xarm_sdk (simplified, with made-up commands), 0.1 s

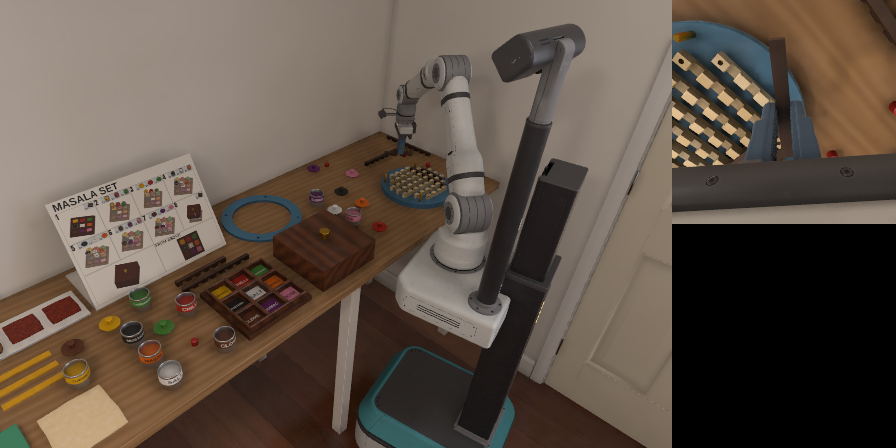R 470 -420 970, 1 -1 -100, 59 -80 1, 11. Base. Camera -232 1211 1859, 42 -70 -58, -84 -54 5
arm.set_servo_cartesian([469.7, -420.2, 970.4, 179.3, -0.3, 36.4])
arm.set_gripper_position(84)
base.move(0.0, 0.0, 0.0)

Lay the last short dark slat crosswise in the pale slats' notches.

arm.set_servo_cartesian([441.2, -376.6, 970.6, 179.8, -0.4, 17.9])
arm.set_gripper_position(0)
